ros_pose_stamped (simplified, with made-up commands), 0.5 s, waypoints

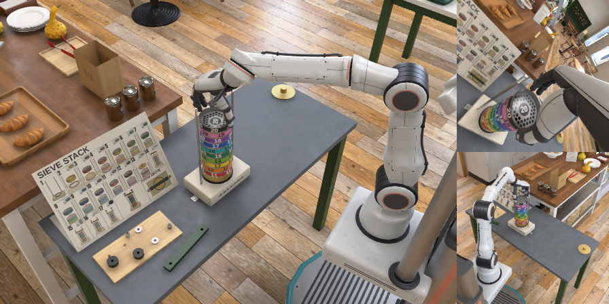R 644 89 333, -3 -17 -99, 98 -20 0, 105, tips 21 3 176, 34 129 178, 9 130 178, -14 61 79, -31 59 72. Base. Camera 7 1006 1303, 38 -59 -72, -84 -54 0
pose: {position: {x: 0.6442, y: 0.0886, z: 0.3328}, orientation: {x: 0.771, y: 0.631, z: -0.066, w: 0.055}}
gripper: {position: 0.1048}
thumb: {thumb_x: 0.0214, thumb_y: 0.0033, thumb_z: 0.1764}
index: {index_x: 0.0340, index_y: 0.1293, index_z: 0.1782}
middle: {middle_x: 0.0090, middle_y: 0.1295, middle_z: 0.1776}
ring: {ring_x: -0.0142, ring_y: 0.0612, ring_z: 0.0795}
little: {little_x: -0.0313, little_y: 0.0594, little_z: 0.0724}
base: {forward: 0.0000, left: 0.0000, turn_left: 0.000}

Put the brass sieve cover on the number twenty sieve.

pose: {position: {x: 0.6461, y: 0.0127, z: 0.3687}, orientation: {x: 0.772, y: 0.632, z: -0.057, w: 0.047}}
gripper: {position: 0.1029}
thumb: {thumb_x: 0.0213, thumb_y: 0.0071, thumb_z: 0.1764}
index: {index_x: 0.0341, index_y: 0.1267, index_z: 0.1782}
middle: {middle_x: 0.0091, middle_y: 0.1249, middle_z: 0.1777}
ring: {ring_x: -0.0140, ring_y: 0.0573, ring_z: 0.0937}
little: {little_x: -0.0300, little_y: 0.0551, little_z: 0.0849}
